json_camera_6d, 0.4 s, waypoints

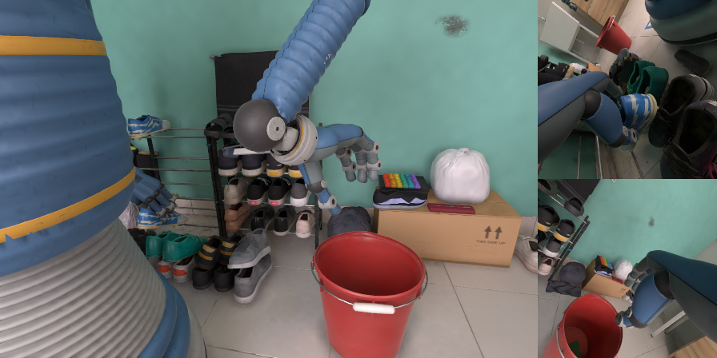R 172 23 709, 45 73 50, 56 -68 48, 81, tips 26 21 199, 37 128 200, 7 128 200, -22 129 194. L -461 151 1292, 24 74 63, -88 -10 46, 55, tips 27 -31 198, 37 -113 200, 7 -112 200, -22 -107 194. Camera 771, -6 -93 -36
{"right": {"position": [0.172, 0.023, 0.709], "rotation": [-0.697, -0.061, 0.715, 0.556, -0.676, 0.484], "gripper": 0.081, "thumb": [0.026, 0.021, 0.199], "index": [0.037, 0.128, 0.200], "middle": [0.007, 0.128, 0.200], "ring": [-0.022, 0.129, 0.194]}, "left": {"position": [-0.461, 0.151, 1.292], "rotation": [-0.405, 0.665, -0.627, -0.881, -0.102, 0.461], "gripper": 0.055, "thumb": [0.027, -0.031, 0.198], "index": [0.037, -0.113, 0.200], "middle": [0.007, -0.112, 0.200], "ring": [-0.022, -0.107, 0.194]}}

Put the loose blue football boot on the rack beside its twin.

{"right": {"position": [0.172, 0.023, 0.709], "rotation": [-0.697, -0.061, 0.715, 0.556, -0.675, 0.485], "gripper": 0.081, "thumb": [0.026, 0.021, 0.199], "index": [0.037, 0.129, 0.200], "middle": [0.007, 0.129, 0.200], "ring": [-0.022, 0.129, 0.194]}, "left": {"position": [-0.478, 0.034, 1.175], "rotation": [-0.317, 0.742, -0.590, -0.917, -0.080, 0.392], "gripper": 0.040, "thumb": [0.028, -0.054, 0.194], "index": [0.037, -0.099, 0.197], "middle": [0.007, -0.105, 0.197], "ring": [-0.022, -0.107, 0.194]}}
